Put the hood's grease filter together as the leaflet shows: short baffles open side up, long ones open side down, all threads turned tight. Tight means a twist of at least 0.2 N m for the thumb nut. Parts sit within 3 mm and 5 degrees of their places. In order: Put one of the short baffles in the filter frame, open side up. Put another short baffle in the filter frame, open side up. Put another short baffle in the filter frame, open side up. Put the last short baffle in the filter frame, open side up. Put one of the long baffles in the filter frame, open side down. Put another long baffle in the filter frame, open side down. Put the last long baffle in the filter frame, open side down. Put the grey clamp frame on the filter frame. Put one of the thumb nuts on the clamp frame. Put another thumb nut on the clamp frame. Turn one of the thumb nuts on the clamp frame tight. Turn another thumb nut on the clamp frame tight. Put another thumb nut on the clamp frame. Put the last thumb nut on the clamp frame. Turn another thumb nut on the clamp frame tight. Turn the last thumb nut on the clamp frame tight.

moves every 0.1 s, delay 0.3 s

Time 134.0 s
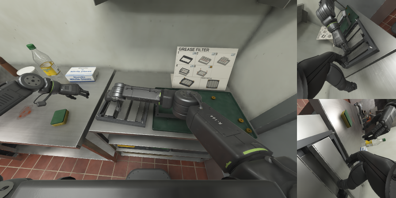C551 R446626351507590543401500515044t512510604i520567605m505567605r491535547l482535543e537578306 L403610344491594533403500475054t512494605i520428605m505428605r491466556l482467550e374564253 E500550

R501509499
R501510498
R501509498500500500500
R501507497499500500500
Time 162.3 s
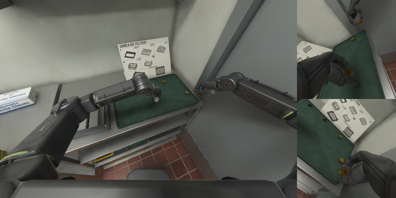C551 R582617356500600501466500594019t513522605i520554606m505554605r492534548l482534544e621564267 L511615345500600500435500424019t512476605i520445606m505445605r491465548l482466544e425583303 E500550

hold
hold
B501503504
B505511516
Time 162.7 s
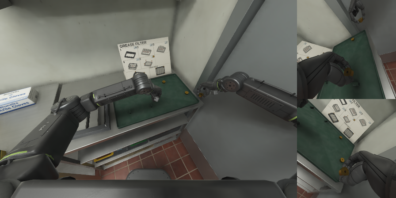C551 R582615353500600500466500594019t513522605i520554605m506554605r491535547l482535543e622563264 L511615345500600500435500424019t512476605i520445606m505445605r491464547l482465543e425583303 E500550

B510524534
B514536551
B516544562
B517548568
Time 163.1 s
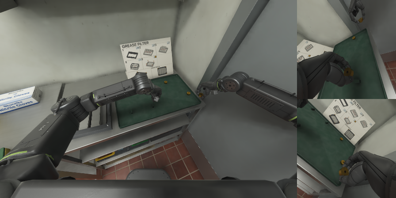C550 R581615354499600500466500594019t513522605i520554605m506554605r491535547l482535543e622563263 L510615346499600501435500424019t512476605i520445606m505445605r491464547l482465543e425583305 E500550

B518549568
B517545563
B514536552
L502499498500500500500 B509525537
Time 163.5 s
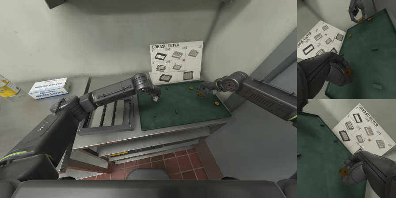C551 R581615353500600500466500594019t513522605i520554605m506554605r491535547l482535543e626563259 L511615345500600500436500424019t512476605i520445606m505445605r491464547l482465543e429583303 E500550

B505513519
hold
hold
hold
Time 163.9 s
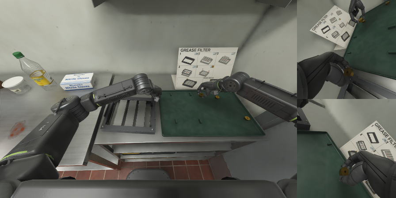C551 R582615352501600500466501594019t513522605i520554605m506554605r491535547l482535543e626563262 L512615344500600500435500424019t512476605i520445606m505445605r491464547l482465543e428583303 E500550

hold
hold
hold
hold
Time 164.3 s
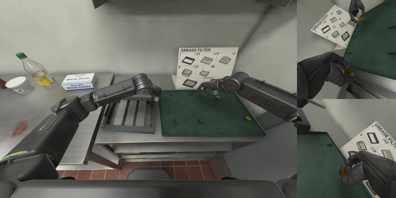C550 R581615353500600500466500594019t513522605i520554605m506554605r491535547l482535543e621563265 L511615345500600500435500424019t512476605i520445606m505445605r491464547l482465543e424583304 E500550

hold
hold
hold
hold
